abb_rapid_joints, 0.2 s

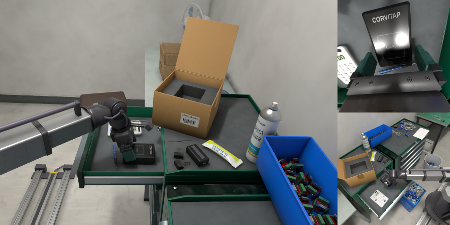R joints -41 116 116 -12 -77 42, 582 413 48, 30 0 -96, 1 -100 1, 94. Torso joints 527. Camera 617 -316 690, 11 83 -54, 99 -7 9
MoveAbsJ [-40.9,116.0,116.0,-11.5,-77.2,41.6], vmax, fine, tool0;
g_MoveTo 94.0;
Set_torso [527.5];

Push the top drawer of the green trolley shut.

Set_torso [552.1];
